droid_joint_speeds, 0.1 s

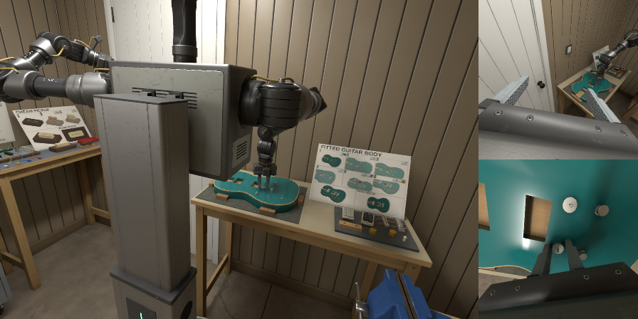R joints 90 9 -128 89 -52 1 -38, 514 -122 922, 0 0 -100, 47 -88 0, 28. L joints 95 115 -57 113 -49 47 -106, 346 529 1435, 75 -59 -29, -66 -71 -25, 110. Torso joints 881. Base. Camera -499 -392 1422, 88 35 -33, 39 -92 6

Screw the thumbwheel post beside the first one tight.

[-0.04, 0.00, -0.02, 0.00, 0.03, -0.06, -1.98, 0.75, 0.04, 0.03, -0.10, 0.05, 0.05, -0.02, -0.01, 0.00, 0.023, 0.000, 0.000, 0.00]
